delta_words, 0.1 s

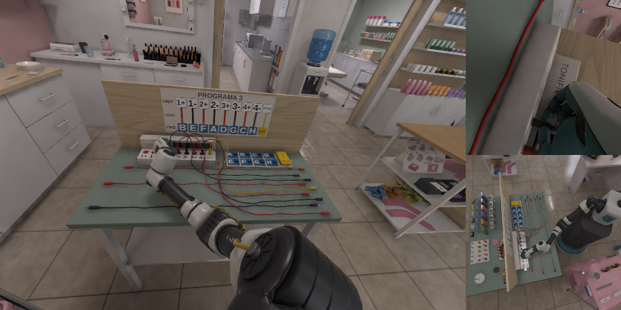R -235 519 688, 32 44 84, -93 -4 37, 0, tips 16 36 105, 19 57 108, 7 45 63, -10 43 56, -22 42 51. Base. Head -62 34. Camera 574, 7 60 79, 99 -11 0

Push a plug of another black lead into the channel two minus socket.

R left 2 near 4 tipnear 1 tipright 2 open 2t500497500i499503500m500500500r500500500l501499500 B500500500
